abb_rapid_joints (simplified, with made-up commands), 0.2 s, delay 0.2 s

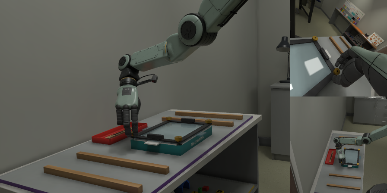R joints 32 43 35 29 -101 -127, 583 -218 80, 0 0 -100, -10 100 0, 32, tips 19 30 149, 31 81 150, 8 82 150, -14 49 80. Torso joints 747. Base. Camera 274 880 370, 23 -96 -15, -97 -22 -6
MoveAbsJ [31.7,43.5,34.7,29.0,-101.2,-127.3], v10, fine, tool0;
g_MoveTo 31.9;
Set_thumb [19.3,30.4,148.5];
Set_index [31.0,81.1,149.7];
Set_middle [8.0,81.7,149.7];
Set_ring [-13.9,48.9,79.6];
Set_torso [746.7];
Set_base [0.0,0.0,0.0];

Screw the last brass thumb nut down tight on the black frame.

MoveAbsJ [31.9,43.4,34.8,29.3,-100.9,-126.8], v10, fine, tool0;
g_MoveTo 21.1;
Set_thumb [19.3,38.2,148.5];
Set_index [31.0,77.6,149.7];
Set_middle [8.0,76.7,149.7];
Set_ring [-13.9,48.9,79.7];
